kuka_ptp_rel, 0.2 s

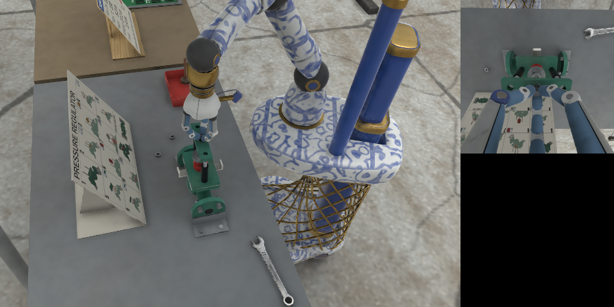R joints -7 28 63 85 -25 82 -14, 353 355 264, 0 1 -100, 9 100 1, 6, tips 0 -12 146, 9 6 146, -9 5 146. Torso joints 527. Base. Camera 221 1095 1063, 4 -65 -76, -99 -14 7

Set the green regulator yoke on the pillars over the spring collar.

PTP_REL {A1 -0.04, A2 0.25, A3 -0.42, A4 0.60, A5 -0.27, A6 -0.86, A7 0.45}
GRIP(0.0)
